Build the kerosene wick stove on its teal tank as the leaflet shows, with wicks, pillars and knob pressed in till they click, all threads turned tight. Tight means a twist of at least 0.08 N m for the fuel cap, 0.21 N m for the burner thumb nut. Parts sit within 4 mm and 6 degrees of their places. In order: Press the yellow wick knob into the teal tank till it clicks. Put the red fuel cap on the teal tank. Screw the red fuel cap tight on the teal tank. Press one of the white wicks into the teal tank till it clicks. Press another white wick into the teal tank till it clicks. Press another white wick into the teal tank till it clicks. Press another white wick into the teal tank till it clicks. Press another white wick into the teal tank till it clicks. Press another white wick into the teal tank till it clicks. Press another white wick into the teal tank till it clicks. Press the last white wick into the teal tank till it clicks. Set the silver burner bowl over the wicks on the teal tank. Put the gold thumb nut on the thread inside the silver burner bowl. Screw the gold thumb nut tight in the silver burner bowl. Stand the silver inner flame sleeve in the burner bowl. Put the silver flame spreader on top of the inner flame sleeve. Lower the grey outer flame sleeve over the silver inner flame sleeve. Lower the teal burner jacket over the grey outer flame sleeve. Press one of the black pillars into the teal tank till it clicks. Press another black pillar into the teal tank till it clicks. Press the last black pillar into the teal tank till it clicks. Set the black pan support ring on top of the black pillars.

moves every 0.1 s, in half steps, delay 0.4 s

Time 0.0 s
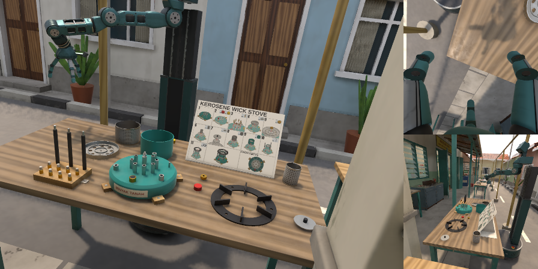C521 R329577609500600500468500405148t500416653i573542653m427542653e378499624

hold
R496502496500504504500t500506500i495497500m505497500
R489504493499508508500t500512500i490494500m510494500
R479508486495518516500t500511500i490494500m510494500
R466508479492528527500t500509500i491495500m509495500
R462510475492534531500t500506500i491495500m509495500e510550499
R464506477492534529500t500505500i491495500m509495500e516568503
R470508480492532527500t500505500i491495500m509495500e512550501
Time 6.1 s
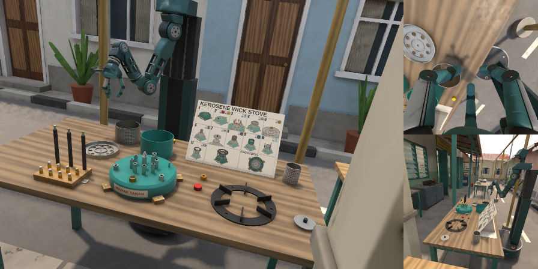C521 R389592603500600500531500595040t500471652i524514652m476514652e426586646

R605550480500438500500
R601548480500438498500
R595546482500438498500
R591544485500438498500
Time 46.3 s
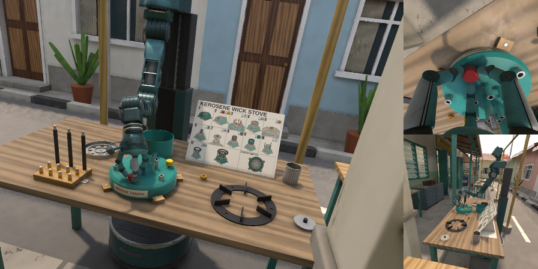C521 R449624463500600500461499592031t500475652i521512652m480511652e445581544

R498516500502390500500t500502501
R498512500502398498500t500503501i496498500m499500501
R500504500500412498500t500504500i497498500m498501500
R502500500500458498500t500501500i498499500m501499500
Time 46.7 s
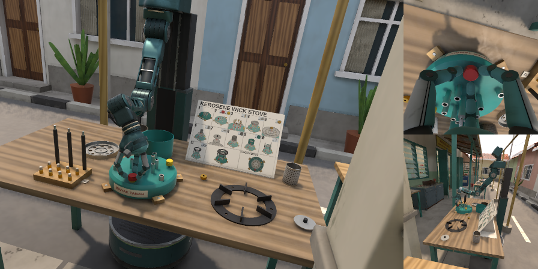C521 R449624463499600500409499542035t500473652i523513652m479512651e441577537

R502500500500518500500t500508496i488493494m512493495
R500500502500568502500t500514493i481489489m520489490
R500500502500596500500
R500498502500606500500t500513494i481489490m519489490
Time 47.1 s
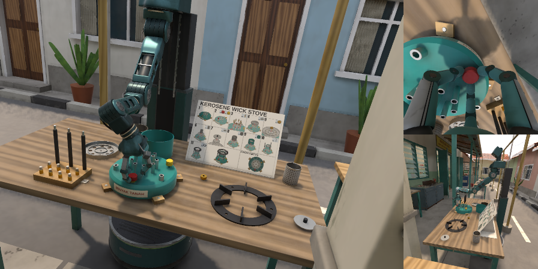C521 R449626463500600499403500477031t500476653i521512653m479512652e439568526

R500498500500612500500t500515493i479488488m521488488
R500498502498612500500t500518491i477487486m523487486
R500498502496610500500
R500498502496602500500t500509496i489493494m512493494
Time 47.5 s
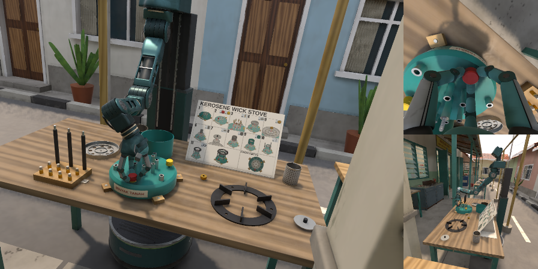C521 R449626463499600500403499524026t500478651i519511652m482510651e439572531

R500498500498590500500t500499500i500500501m500500501
R502494500498544502500t500499500i501501500m499501500
R500486500498482502500t500499500i501501500m499501500
R500484502498432502500t500498500i501501499m499501499
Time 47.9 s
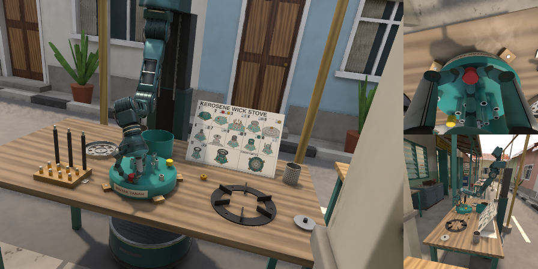C521 R449626463500600501447499585026t500478651i518511652m482510652e443580541

R498486500500404500500t500497499i502501499m497502499
R498496500500394500500t500495500i504502500m493504500
R500504498500390500500t500498501i501501501m497502501
R500512498500392500500t500502501i497498501m503498501
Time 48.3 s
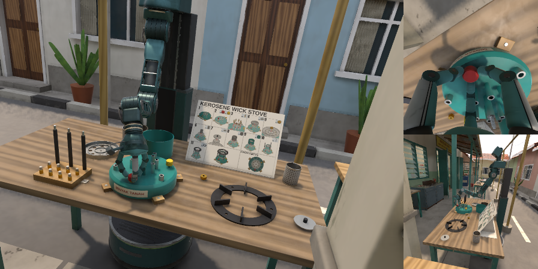C521 R449624463500600501460499592031t500475652i521512652m480511652e445581544

R496516500500390500500m502499501
R496512502500398498500t500504500i495497500m500500501
R500504500500412498500t500504500i499500500m499501500
R502500500500458500500t500504500
